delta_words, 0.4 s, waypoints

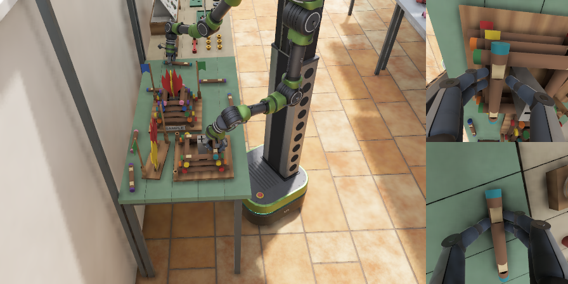R -333 1365 2139, -7 98 18, 21 -16 96, 18, tips 0 -18 144, 12 17 146, -12 17 146. L -39 1274 1237, -3 99 13, -100 -3 -3, 29, tips 0 23 146, 12 -23 146, -12 -23 147. Base. Camera 2203, -3 71 71, 100 4 0

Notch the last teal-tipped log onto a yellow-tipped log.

R down 1 tipaway 0 close 15t500520491i500484494m500483494 L right 5 up 31 away 3 tipnear 1 cw 1 open 1t500501500i500500500m500500500 B500500500
